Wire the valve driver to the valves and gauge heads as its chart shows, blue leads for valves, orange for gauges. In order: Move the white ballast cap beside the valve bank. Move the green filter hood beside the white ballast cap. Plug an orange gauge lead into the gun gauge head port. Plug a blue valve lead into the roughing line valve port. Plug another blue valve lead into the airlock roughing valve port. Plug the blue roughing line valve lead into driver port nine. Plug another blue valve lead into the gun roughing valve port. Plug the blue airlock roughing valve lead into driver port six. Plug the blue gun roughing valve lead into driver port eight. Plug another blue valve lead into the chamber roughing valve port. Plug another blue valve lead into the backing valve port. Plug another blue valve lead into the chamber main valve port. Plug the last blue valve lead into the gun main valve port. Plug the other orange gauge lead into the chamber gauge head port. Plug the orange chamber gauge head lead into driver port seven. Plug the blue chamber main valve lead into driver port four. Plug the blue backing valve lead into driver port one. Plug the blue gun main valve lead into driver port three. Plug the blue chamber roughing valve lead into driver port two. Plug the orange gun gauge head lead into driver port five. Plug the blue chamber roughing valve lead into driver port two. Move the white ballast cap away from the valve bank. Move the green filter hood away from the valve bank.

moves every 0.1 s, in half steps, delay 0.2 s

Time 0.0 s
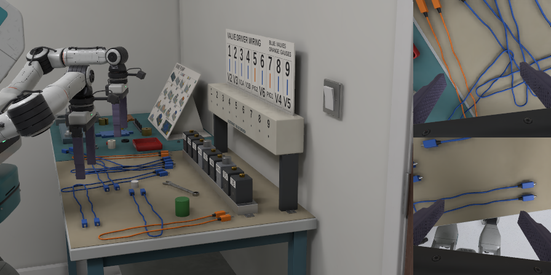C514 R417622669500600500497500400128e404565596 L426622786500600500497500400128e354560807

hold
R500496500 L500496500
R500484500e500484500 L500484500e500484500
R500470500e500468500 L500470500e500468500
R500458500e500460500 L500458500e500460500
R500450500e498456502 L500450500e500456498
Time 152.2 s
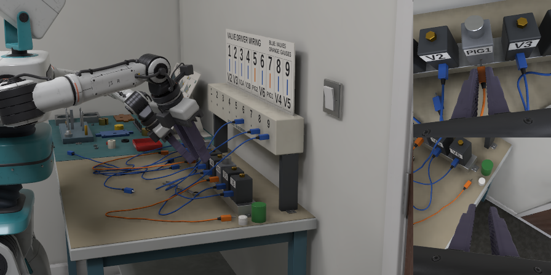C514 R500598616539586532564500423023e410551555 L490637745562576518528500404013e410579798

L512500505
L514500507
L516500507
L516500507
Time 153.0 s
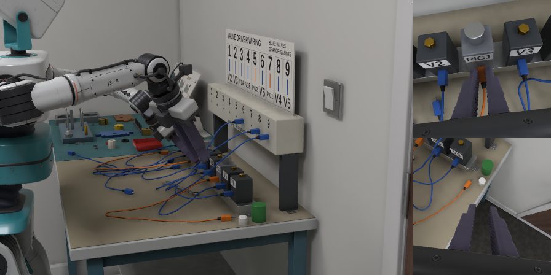C514 R499598616539586532564500423023e410551555 L493637746561577518528500404013e411579797

hold
hold
hold
hold
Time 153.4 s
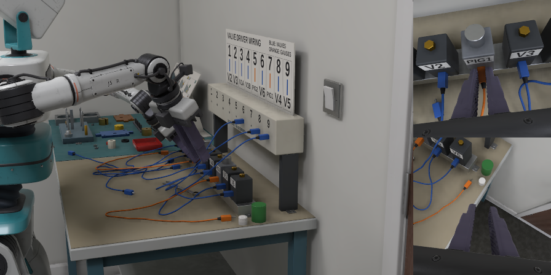C514 R499598616539586532564500423023e410551555 L493637746561577518528500404013e411579797

hold
hold
hold
L504500504
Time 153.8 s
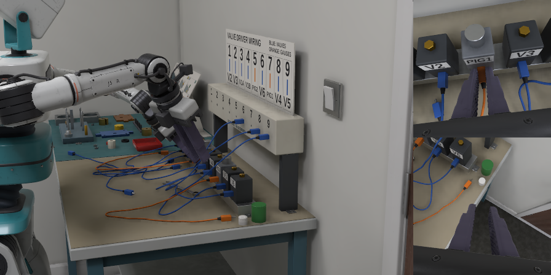C514 R499598616539586532564500423023e410551555 L493637746561577518528500404013e411579797

L498500502502498496510
L498500500
L498500500
L498500500500500500500
L496498498
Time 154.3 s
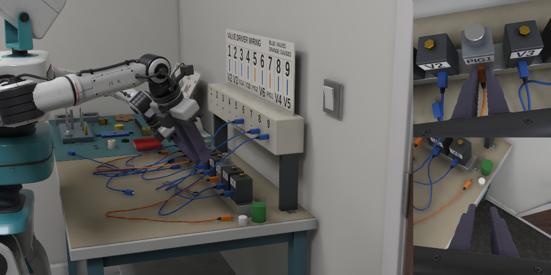C514 R500598616539586532564500423023e410551555 L493637746562576519529500404023e411579797

L490480497
L480458495
L476434494e499464510
L476418500
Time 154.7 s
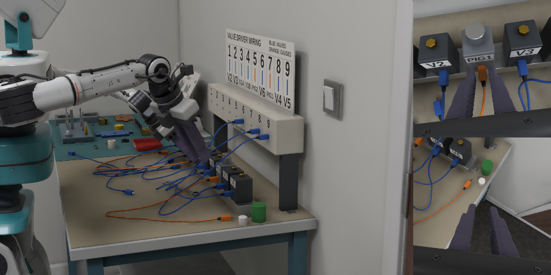C514 R500599616539586532564500423023e410551555 L491634746562576518528500404023e411577798

L474430530500502500500
L468454562502506498500
L463476581502506496500
L462490587500506498500
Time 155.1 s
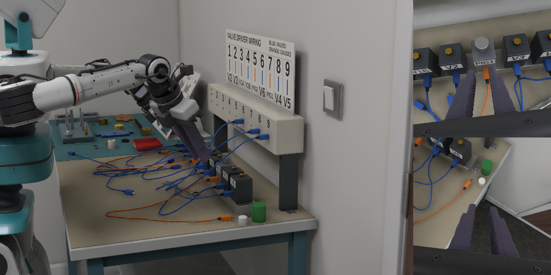C514 R500599615539586532564500423023e410551555 L485619750563576518527500404023e404570806

L460496589500506498500
L460496589502506496500
L460498589502506496500
L460498589500506498500
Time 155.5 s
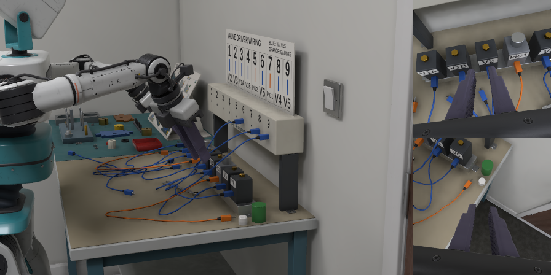C514 R500599616539586532564500423023e410551555 L477616770566574515522500402023e380569818

L460496587500506498500
L460496587502506496500
L460496589502506496500
L460498589500506496500
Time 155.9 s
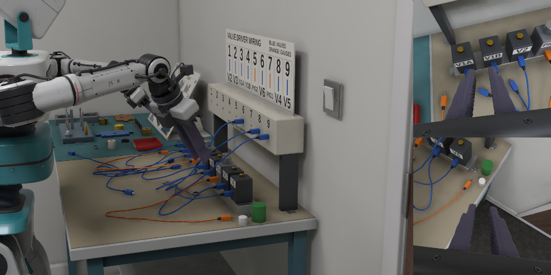C514 R500598616539586532564500423023e410551555 L467615792569572511516500401023e355565822

L463514583500506496500
L471534574502506498500
L485564549
L501584522
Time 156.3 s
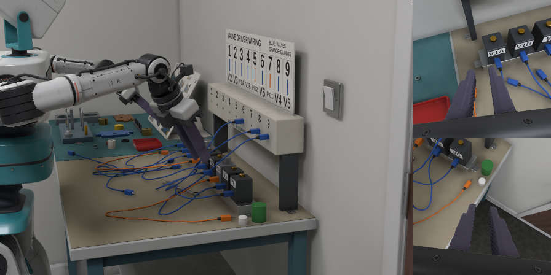C514 R500598616539586532564500423023e410551555 L460617808571570508512500401023e338561819

L508586505500500500500
L506572502
L504550500
L502528500500500500500
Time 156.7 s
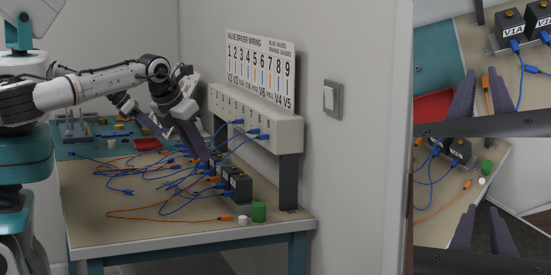C514 R500599616539586532564500423023e410551555 L460635813571570508511500401023e342563820

L502512500
hold
hold
hold
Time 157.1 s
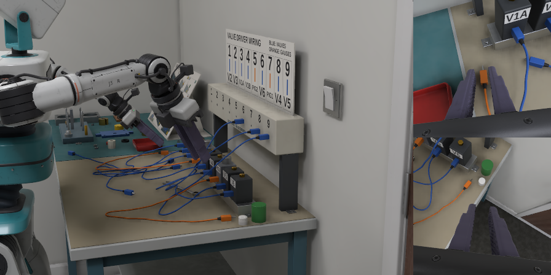C514 R500598616539586532564500423023e410551555 L460640813572569508511500401023e344564821

L506518500
L512536501500502500500
L510536501
L504526500
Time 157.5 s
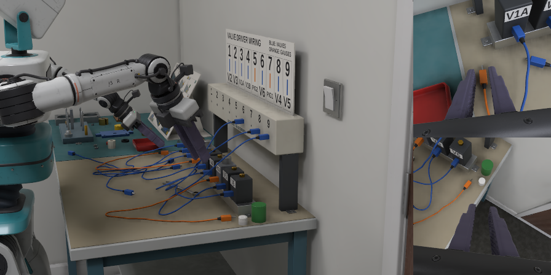C514 R500599616539586532564500423023e410551555 L462645813571570507510500400023e346566821

L500514500
L498508502
hold
L500500500
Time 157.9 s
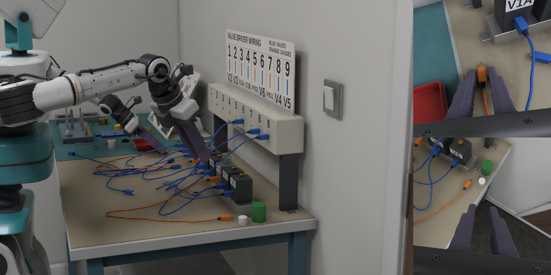C514 R500598616539586532564500423023e410551555 L462648814572570507510500400023e348567821

L500498500500500500477
hold
L500500500
hold
hold
